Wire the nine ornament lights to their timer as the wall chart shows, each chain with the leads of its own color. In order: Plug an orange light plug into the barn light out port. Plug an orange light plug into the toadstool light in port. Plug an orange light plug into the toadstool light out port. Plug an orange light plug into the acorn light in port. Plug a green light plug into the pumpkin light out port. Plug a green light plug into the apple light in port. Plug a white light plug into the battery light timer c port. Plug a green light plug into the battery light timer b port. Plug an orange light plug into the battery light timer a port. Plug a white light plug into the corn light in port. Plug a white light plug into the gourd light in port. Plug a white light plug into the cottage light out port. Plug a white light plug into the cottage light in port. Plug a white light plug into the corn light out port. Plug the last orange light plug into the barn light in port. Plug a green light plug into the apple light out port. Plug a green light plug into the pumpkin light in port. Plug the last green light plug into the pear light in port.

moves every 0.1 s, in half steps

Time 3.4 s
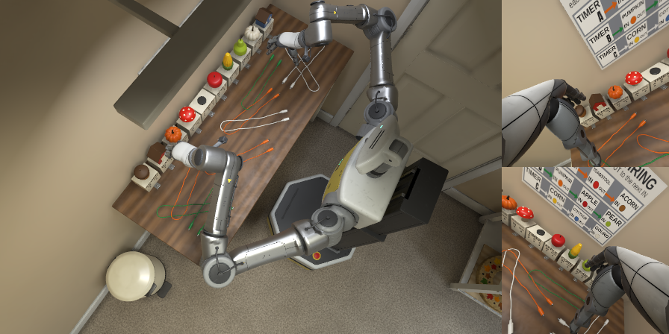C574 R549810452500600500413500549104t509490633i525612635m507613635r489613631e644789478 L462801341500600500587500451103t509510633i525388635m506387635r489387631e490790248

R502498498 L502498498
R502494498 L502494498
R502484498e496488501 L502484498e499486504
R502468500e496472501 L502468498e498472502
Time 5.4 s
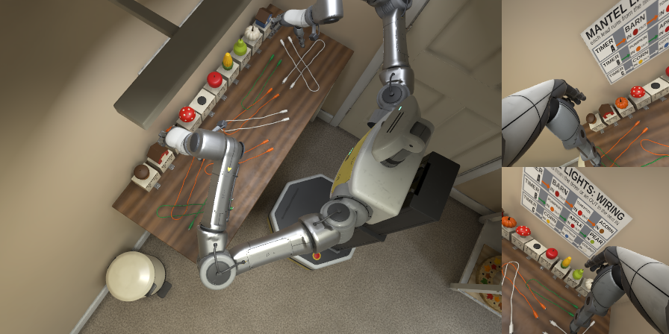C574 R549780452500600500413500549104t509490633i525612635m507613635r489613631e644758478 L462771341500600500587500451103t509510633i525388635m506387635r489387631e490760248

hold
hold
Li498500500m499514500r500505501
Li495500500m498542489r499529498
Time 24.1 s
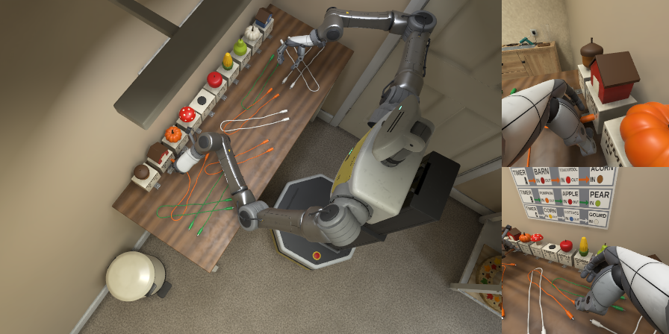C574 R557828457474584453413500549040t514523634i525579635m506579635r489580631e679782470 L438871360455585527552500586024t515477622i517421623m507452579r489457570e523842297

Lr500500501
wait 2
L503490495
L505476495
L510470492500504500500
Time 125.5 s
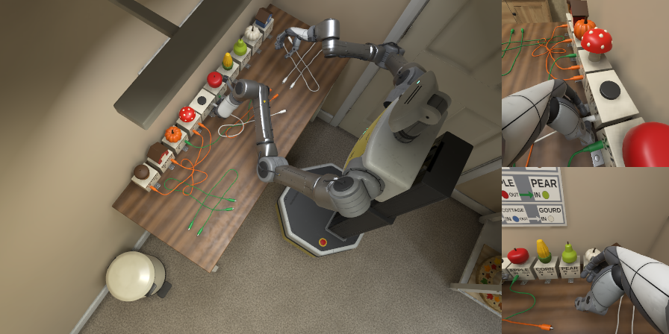C574 R553835477457584467439500579040t514523634i525579635m506579635r489580631e672832471 L482867426471581551549466580003t517464622i519434623m507454576r489455566e541838342

L514472462498520502500t500501500m500500502r500502505
L512476452497530503500m500499502
L507482449497536503500
L505486448497538503500r500500501
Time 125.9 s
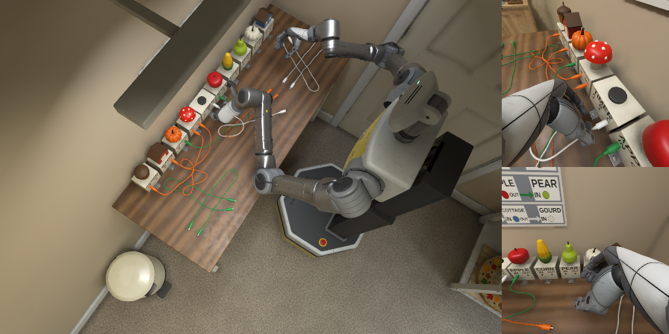C574 R553835477457584467439500579040t514523634i525579635m506579635r489580631e672832471 L485863418480581555564469570005t517465622i519434623m507453579r489457571e537842329

L505488448497540503500m500500501
L503490446498540502500e473504416
L503492446498538502500e473498416
L501492447499538504500e478494417
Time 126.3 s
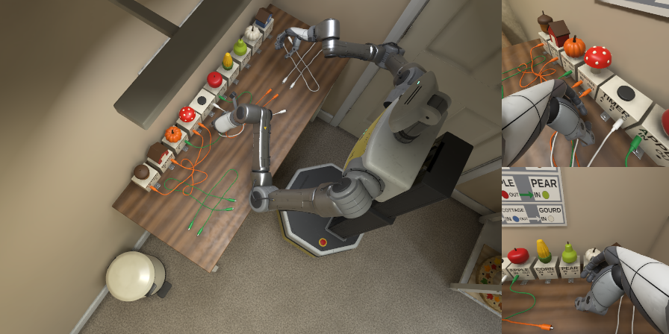C574 R553835477457584467439500579040t514523634i525579635m506579635r489580631e672832471 L487861407494582557582472550005t517465622i519434623m507453580r489456571e533843311

L501492447499538504500e482492418
L501492447499538504500e482488416
L501494447499538504500
L501496447499538504500
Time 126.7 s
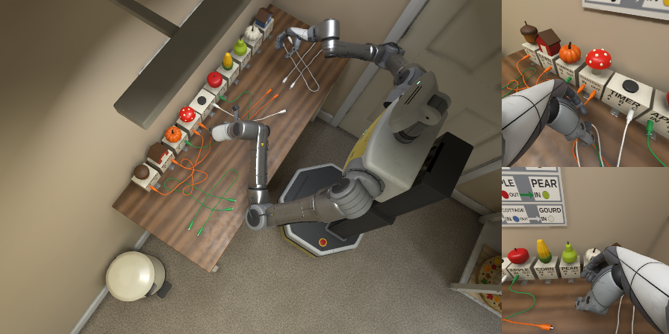C574 R553835477457584467439500579040t514523634i525579635m506579635r489580631e672832471 L488860397506583555593476526005t517465622i519434623m507453580r489456571e530841294

L501496447501538504500
L499496447501540504500
L499496449501540504500
L499498447501538504500
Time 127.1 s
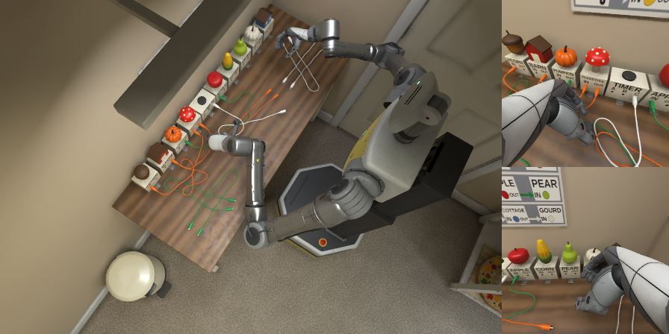C574 R553835477457584467439500579040t514523634i525579635m506579635r489580631e672832471 L488859386519584551598479499005t517465622i519434623m507453580r489456571e528836276

L501498447503538503500e489456423
L501498447503538503500
L499498447503538503500
L499498449503538503500
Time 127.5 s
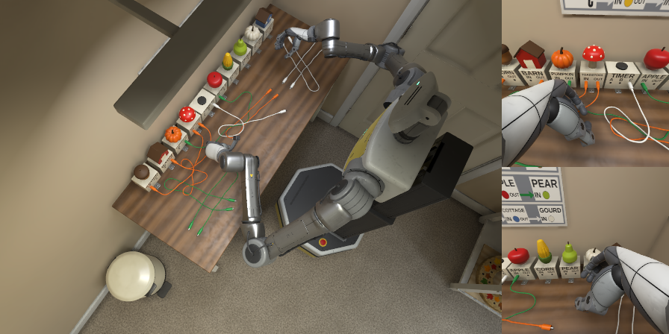C574 R553835477457584467439500579040t514523634i525579635m506579635r489580631e672832471 L489860375530584545594482471005t517465622i519434623m507453580r489456571e527827260

L499498449503538503500
L499500449503538503500
L499500449503538503500
L499502449503538503500
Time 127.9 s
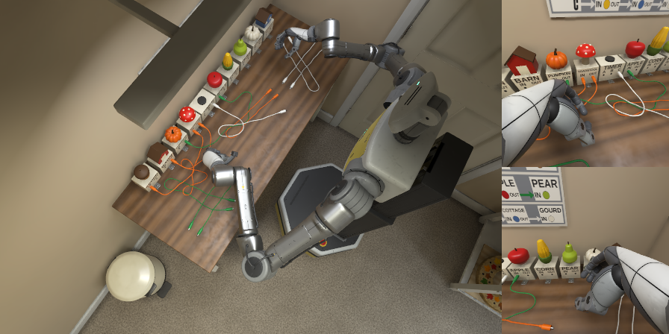C574 R553835477457584467439500579040t514523634i525579635m506579635r489580631e672832471 L489860366538584538585485449005t517465622i519434623m507453580r489456571e525814249

L499502449502538502500
L497502449504538501500
L497502449504538501500
L499504449504538501500
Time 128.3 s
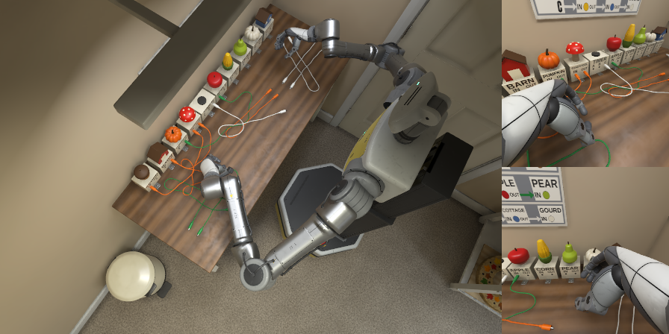C574 R553835477457584467439500579040t514523634i525579635m506579635r489580631e672832471 L489861353546584528565489425005t517465622i519434623m507453580r489456571e523802242

L499502451504538501500
L502502452504538501500
L502504452504540501500
L501506451504540501500
